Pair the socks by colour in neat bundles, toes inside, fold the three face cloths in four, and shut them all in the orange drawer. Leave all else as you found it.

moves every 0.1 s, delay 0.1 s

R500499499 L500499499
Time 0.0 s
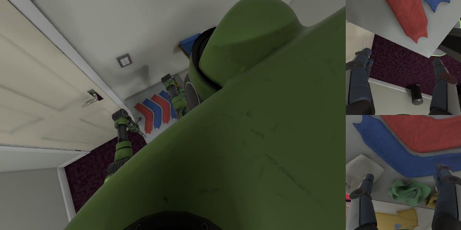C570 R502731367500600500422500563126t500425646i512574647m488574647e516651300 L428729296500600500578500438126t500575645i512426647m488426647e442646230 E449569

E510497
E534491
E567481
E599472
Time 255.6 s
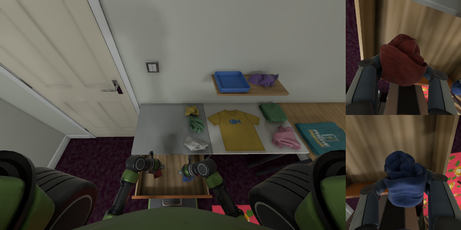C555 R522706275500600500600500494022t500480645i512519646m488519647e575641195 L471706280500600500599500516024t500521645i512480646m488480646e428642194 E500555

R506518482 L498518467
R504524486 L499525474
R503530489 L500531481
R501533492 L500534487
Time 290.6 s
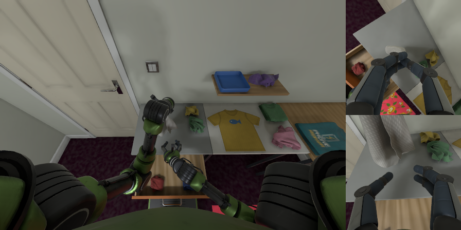C555 R497676319499552585600500501044t500469646i512530647m488530647e585646222 L485629347482591538564481575000t500502643i512500645m488500645e458650268 E500555

hold
hold
hold
hold
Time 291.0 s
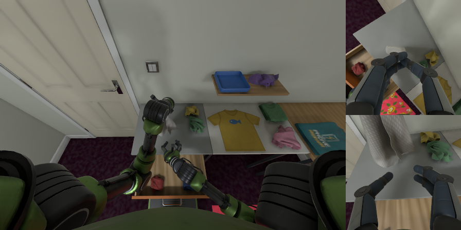C555 R497676319499552585600500502044t500469646i512530647m488530647e585646222 L485629347482591538564481575000t500502643i512500645m488500645e458650268 E500555

hold
hold
hold
hold
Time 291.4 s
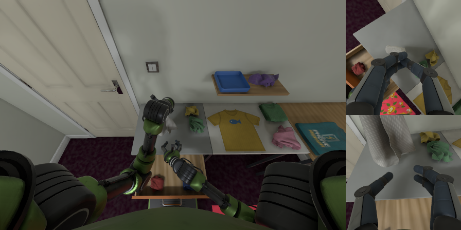C555 R497676319499552585600500502044t500469646i512530647m488530647e585646222 L485629347482591538564481575000t500502643i512500645m488500645e458650268 E500555

hold
hold
hold
hold
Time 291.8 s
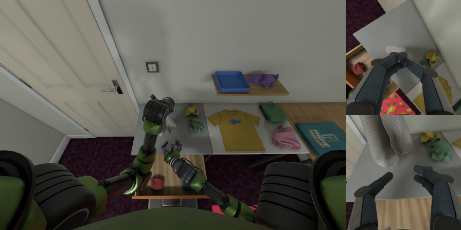C555 R497676319499552585600500501044t500469646i512530647m488530647e585646222 L485629347482591538564481575000t500502643i512500645m488500645e458650268 E500555

hold
hold
R499500500t500501500i500499500m500499500
R499501504t500503499i500498499m500498499
R498504509t500514497i500490498m500490498
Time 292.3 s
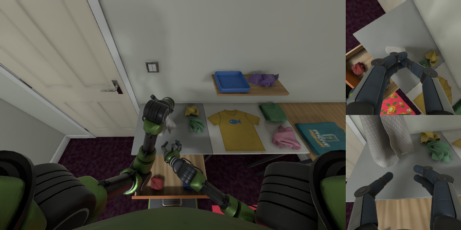C555 R497676320499552586600500502042t500470646i512529647m488529647e585646222 L485629347482591538564481575000t500502643i512500645m488500645e458650268 E500555

R498506515t500503500i500498500m500498500
R497508520t500513496i500490498m500490498
R497509525t500497501i500501501m500501501
R497511528t500497501
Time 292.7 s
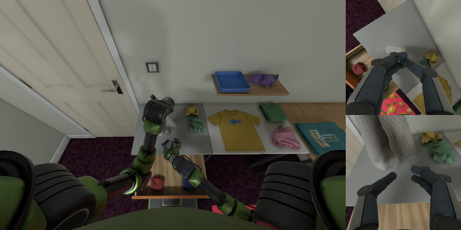C555 R496679326499552585600500502024t500480643i512522645m488522645e580648222 L485629347482591538564481575000t500502643i512500645m488500645e458650268 E500555

R497511530
R497511530
R496510529
R496509526
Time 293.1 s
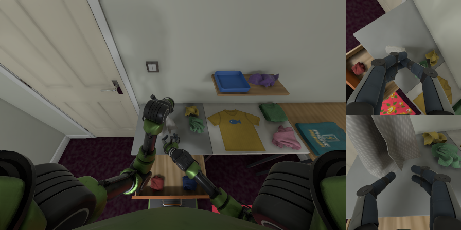C555 R496682335499552585600500502033t500474645i512525646m488525646e574650224 L485629347482591538564481575000t500502643i512500645m488500645e458650268 E500555

R497507522
R498505517
R499503511
hold
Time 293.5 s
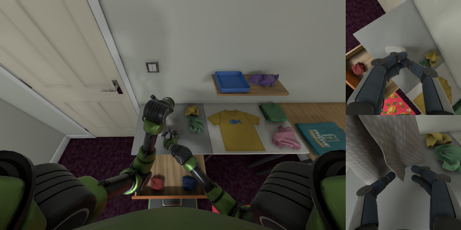C555 R495685342499552585600500502034t500474645i512525646m488525646e567652228 L485629347482591538564481575000t500502643i512500645m488500645e458650267 E500555

hold
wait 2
Rt500505500i500495500m500495500
hold
hold
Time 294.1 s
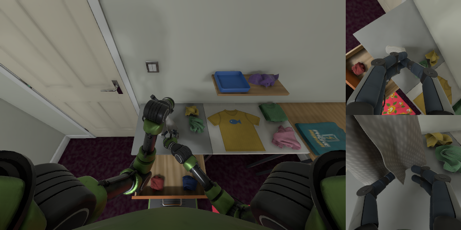C555 R495685343499552585600500502030t500476645i512523646m488523647e567652228 L485629347482591538564481575000t500502643i512500645m488500645e458650267 E500555

Rt500505500i500495500m500495500
Rt500505500i500495500m500495500
Rm500495500
Rt500505500i500495500m500495500
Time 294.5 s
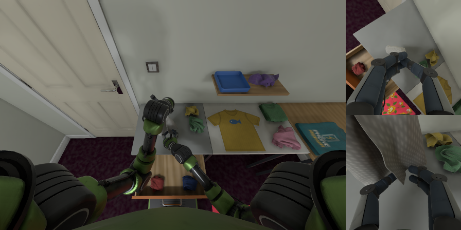C555 R495685343499552585600500502020t500481645i512518646m488518647e567652228 L485629347482591538564481575000t500502643i512500645m488500645e458650267 E500555

Rt500505500i500495500m500495500
Ri500495500m500495500
Rt500505500i500495500m500495500
Rt500505500i500495500m500495500
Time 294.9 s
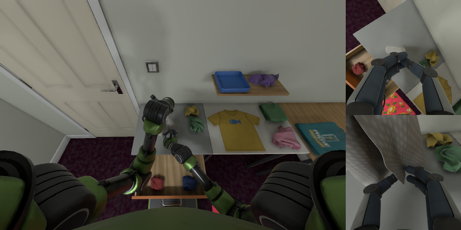C555 R495685343499552585600500502008t500487645i512512647m488512647e567652228 L485629347482591538564481575000t500502643i512500645m488500645e458650267 E500555

Rt500505500i500495500m500495500
Rt500505500i500495500m500495500
Rt500505500i500495500m500495500
Rt500505500i500495500m500495500
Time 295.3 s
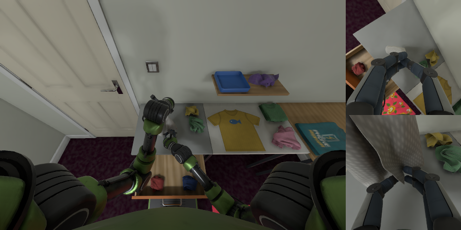C555 R495685343499552585600500502000t500493645i512507647m488507647e567652228 L485629347482591538564481575000t500502643i512500645m488500645e458650267 E500555

Rt500505500i500494500m500495500
Rt500506497i500494497m500496498
Rt500518490i500484492m500486493
Rt500529481i500476486m500478487
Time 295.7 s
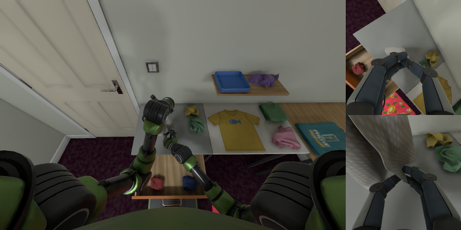C555 R495685343499552585600500502000t500495646i512506648m488503647e567652228 L485629347482591538564481575000t500502643i512500645m488500645e458650267 E500555

Rt500530479i500473485m500476486
hold
Rt500526482i500475486
hold
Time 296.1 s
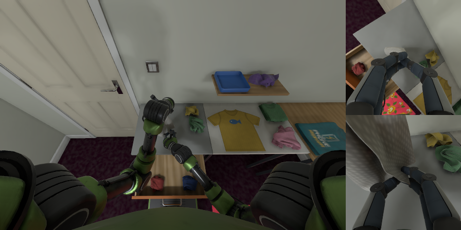C555 R495685343499552585600500502000t500499643i512503646m488499645e567652228 L485629347482591538564481575000t500502643i512500645m488500645e458650267 E500555

hold
hold
hold
Rm500481488
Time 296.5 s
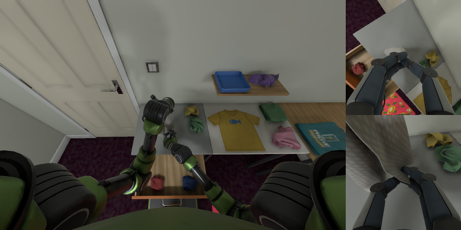C555 R495685343498552585600500502000t500500643i512503646m488498645e567652228 L485629347482591538564481575000t500502643i512500645m488500645e458650267 E500555

hold
hold
hold
hold
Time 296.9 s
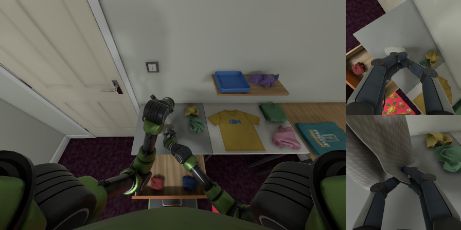C555 R495685343498552585600500502000t500500643i512503646m488498645e567652228 L485629347482591538564481575000t500502643i512500645m488500645e458650267 E500555

hold
hold
hold
hold
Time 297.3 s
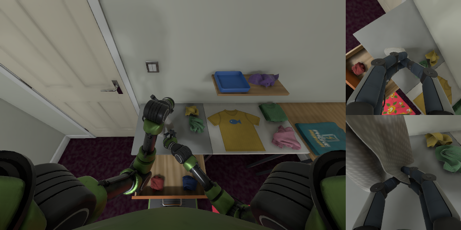C555 R495685343498552585600500502000t500500643i512503646m488498645e567652228 L485629347482591538564481575000t500502643i512500645m488500645e458650267 E500555

hold
hold
hold
hold
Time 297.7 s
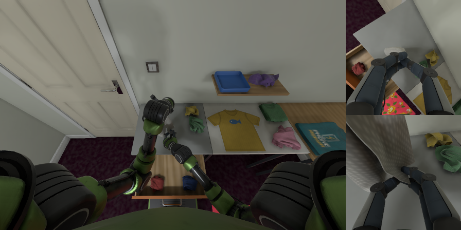C555 R495685343498552585600500502000t500500643i512503646m488498645e567652228 L485629347482591538564481575000t500502643i512500645m488500645e458650267 E500555

hold
hold
hold
hold
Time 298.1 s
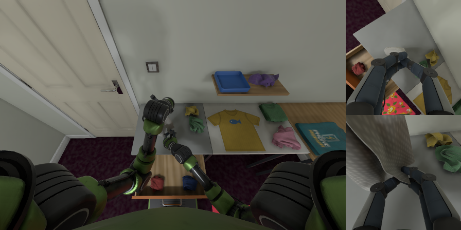C555 R495685343498552585600500502000t500500643i512503646m488498645e567652228 L485629347482591538564481575000t500502643i512500645m488500645e458650267 E500555

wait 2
R499498499 L500498499
R499493499e500494501 L500493499e500494500
R499484499e500485501 L500484498e500485499
R500475499e500477500 L499475498e500477500
R500468499e500473500 L499468498e502472503
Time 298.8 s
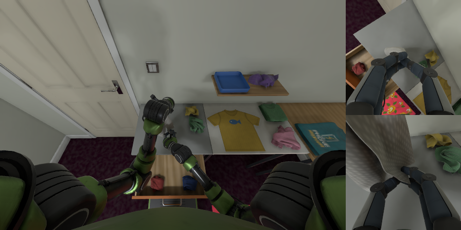C555 R494683343499552585600500502000t500500643i512503646m488498645e567649228 L485627347482591538564481575000t500502643i512500645m488500645e458647268 E500555

R500468499e500472500 L499467499e502471504
R500469499e500472501 L500468499e502471503
R500472499e500472501 L500471499e500472500
R500477499e500472501 L500478499e497474495
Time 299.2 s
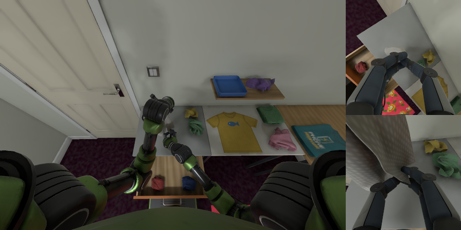C555 R494684345499552585600500502000t500500643i512503646m488498645e567652230 L485628349482591538564481575000t500502643i512500645m488500645e458649270 E500555

L500487499
hold
hold
hold
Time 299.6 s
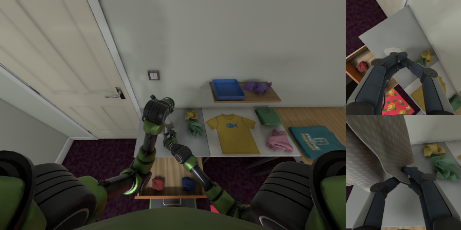C555 R493687345498552585600500502000t500500643i512503646m488498645e566655231 L484632349482591538563481575000t500502643i512500645m488500645e457653269 E500555

hold
hold
hold
hold
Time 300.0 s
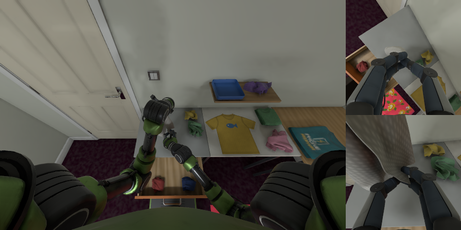C555 R493687345498552585600500502000t500500643i512503646m488498645e566655231 L484632349482591538563481575000t500502643i512500645m488500645e457653269 E500555

hold
hold
hold
hold
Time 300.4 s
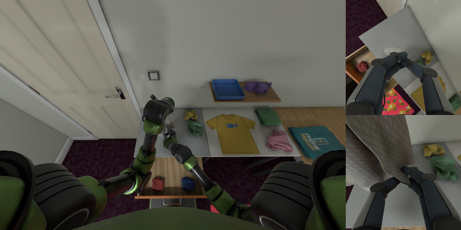C555 R493687345498552585600500502000t500500643i512503646m488498645e566655231 L484632349482591538563481575000t500502643i512500645m488500645e457653270 E500555

hold
hold
hold
R503499499500499498500 L497501498
R506499498499497496500 L493504497500500499500
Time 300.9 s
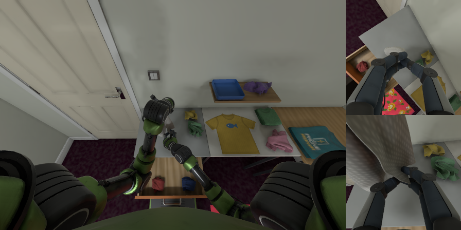C555 R493687345498552585600500502000t500500643i512503646m488498645e566655231 L484632349482591538563481575000t500502643i512500645m488500645e457653269 E500555

R510498497499494492500 L489507496
R512497496498492488500 L486510495499500498500
R514497496498490486500 L483511494499501498500
R515496496498489484500 L482514493499501497500
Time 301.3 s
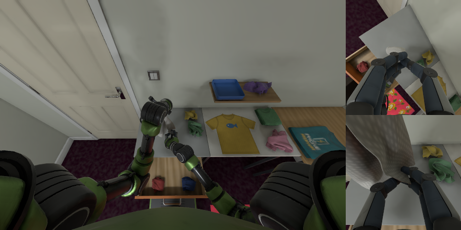C555 R496687344498553585599491509000t500500643i512503646m488498645e566654229 L480634348483591537563481575000t500502643i512500645m488500645e453654266 E500555

R516495495498488484500 L481515493
R516494495498488484500 L482517493499500497500
R516493494498488484500 L482517492499500497500
R515493494498488483500 L483518491499501497500
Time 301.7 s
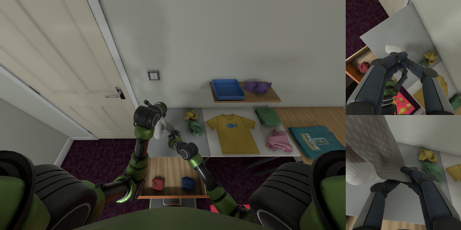C555 R502686343496556583594474522000t500500643i512503646m488498644e565654227 L475639346486592536563480575000t500502643i512500645m488500645e448656259 E500555

R515492492498488483500 L484519490499501498500
R514492491497488483500 L484520488499501498500
R513491489497488483500 L485521486499501498500
R513490488497488484500 L486521485499501497500
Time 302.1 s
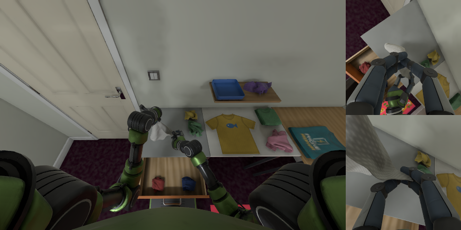C555 R506684341496558581585460534000t500501643i512502646m488498644e564654226 L470645344489593536563479575000t500502643i512500645m488500645e445657252 E500555

R512490486498488484500 L487521483499500497500
R511489484498488484500 L488522481499500497500
R510489482498488483500 L489523478499500498500
R510489479497488483500 L489523476499501498500
